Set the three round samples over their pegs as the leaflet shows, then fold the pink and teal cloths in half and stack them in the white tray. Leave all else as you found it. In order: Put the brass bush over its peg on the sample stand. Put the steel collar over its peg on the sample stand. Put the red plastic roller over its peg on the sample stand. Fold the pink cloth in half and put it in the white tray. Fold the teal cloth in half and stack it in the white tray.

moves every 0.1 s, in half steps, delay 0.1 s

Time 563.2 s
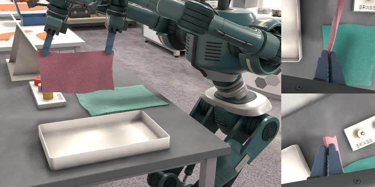C519 R426571540467594493479500598005e466536619 L476572552479598496478500598004e540534508

B500524556
B500519545
B500514532
B500508518
hold
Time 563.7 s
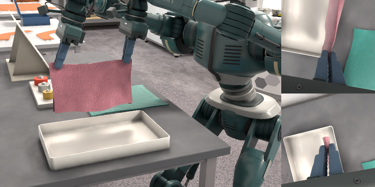C519 R444571506468594487462500593005e470536588 L492572526480598492462500593004e564534493

hold
hold
hold
hold
L500500500500500500500
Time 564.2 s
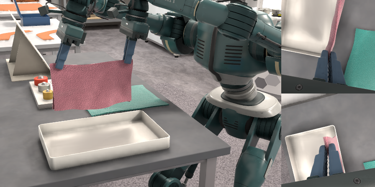C519 R444571506468594487462500593005e470536586 L492572526481598492462500592004e565534492

hold
hold
hold
R506524504 L504524504500498500500
R510550505500498500500 L511550507
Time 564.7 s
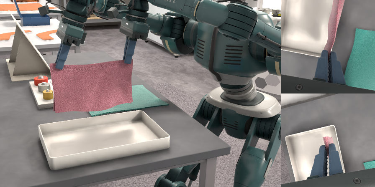C519 R444571506468594487462500593005e471536586 L492572526480598492462500593004e565534492

R510566501 L510566503
R508564493500498500500 L508566493
R511562481 L509562483
R512558471 L512556471500498500500
R515552463 L515550463e520524468
